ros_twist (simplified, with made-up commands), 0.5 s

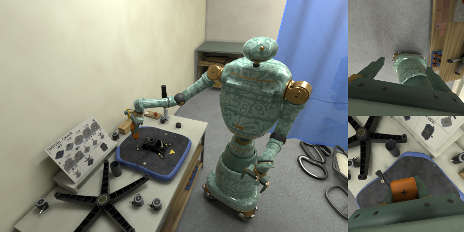R 529 -619 897, 42 -11 -90, -25 -97 0, 42. L 365 195 778, -1 -15 -99, -8 -98 15, 110. Base. Camera 1148 309 1745, -62 -54 -57, -63 78 -5

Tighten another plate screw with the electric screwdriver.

right_twist: {linear: {x: 0.003, y: -0.001, z: -0.015}, angular: {x: 0.00, y: 0.00, z: 0.00}}
right_gripper: {position: 0.032}
left_twist: {linear: {x: 0.000, y: 0.000, z: 0.000}, angular: {x: 0.00, y: 0.00, z: 0.00}}
left_gripper: {position: 0.110}
cmd_vel: {linear: {x: 0.000, y: 0.000}, angular: {z: 0.000}}
